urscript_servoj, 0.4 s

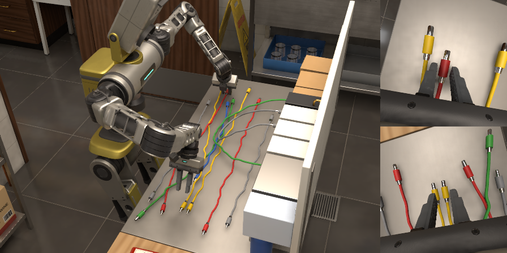R joints 99 30 -127 124 -100 84 6, 310 -200 89, -1 -42 -91, -100 3 0, 23. L joints 85 96 -128 114 46 -66 132, 236 527 16, -3 42 -91, 100 6 0, 23. Torso joints 449. Base. Camera 812 -1283 1297, -31 72 -62, 93 36 -4
servoj([1.7229, 0.5196, -2.2172, 2.1602, -1.7403, 1.4623, 0.0985]) # right
rq_move(201) # right
servoj([1.4756, 1.6678, -2.2279, 1.9976, 0.8036, -1.1538, 2.3036]) # left
rq_move(202) # left
set_torso([0.449])
set_base([0.000, 0.000, 0.0000])

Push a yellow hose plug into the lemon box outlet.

servoj([1.4728, 1.6616, -2.2298, 2.0005, 0.7953, -1.1610, 2.3150]) # left
rq_move(255) # left
set_base([0.000, 0.000, -0.0001])
